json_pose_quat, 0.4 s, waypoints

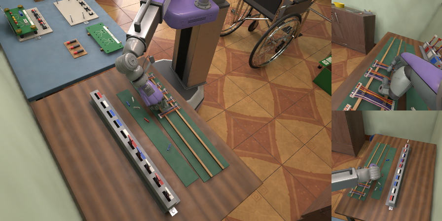R 363 572 831, -42 -6 -91, -14 99 0, 6, tips 18 30 104, 18 65 105, 6 37 87, -8 31 78, -18 33 70. Base. Camera 651 1084 1593, -30 -50 -81, -90 43 7
{"arm": {"position": [0.363, 0.572, 0.831], "rotation": [0.216, 0.067, -0.974, 0.015], "gripper": 0.006, "thumb": [0.018, 0.030, 0.104], "index": [0.018, 0.065, 0.105], "middle": [0.006, 0.037, 0.087], "ring": [-0.008, 0.031, 0.078], "little": [-0.018, 0.033, 0.070]}, "base": [0.000, 0.000, 0.000]}

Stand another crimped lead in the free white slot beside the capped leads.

{"arm": {"position": [0.364, 0.570, 0.811], "rotation": [0.216, 0.066, -0.974, 0.015], "index": [0.018, 0.065, 0.106], "little": [-0.018, 0.032, 0.070]}}
